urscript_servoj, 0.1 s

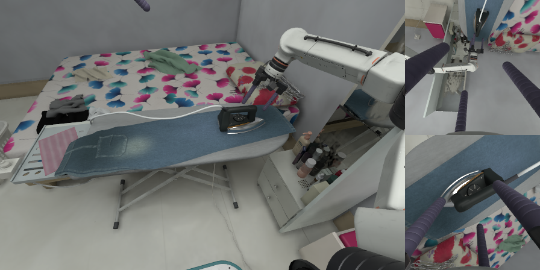R joints 116 52 57 70 -21 -93 16, 698 -370 838, 3 39 -92, -36 86 35, 104. L joints 137 9 57 42 27 -109 -2, 666 -35 1238, 0 -65 -76, 94 25 -22, 116. Torso joints 547. Camera 134 -20 1305, 66 -15 -74, -22 -98 0
servoj([2.0177, 0.9141, 0.9939, 1.2291, -0.3717, -1.6245, 0.2813]) # right
rq_move(27) # right
servoj([2.3892, 0.1554, 1.0026, 0.7244, 0.4684, -1.8964, -0.0280]) # left
rq_move(1) # left
set_torso([0.547])

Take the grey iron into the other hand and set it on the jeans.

servoj([2.0648, 0.9078, 0.9929, 1.1781, -0.3112, -1.7248, 0.3069]) # right
rq_move(0) # right
servoj([2.3874, 0.1524, 1.0034, 0.7174, 0.4707, -1.9020, -0.0249]) # left
set_torso([0.546])
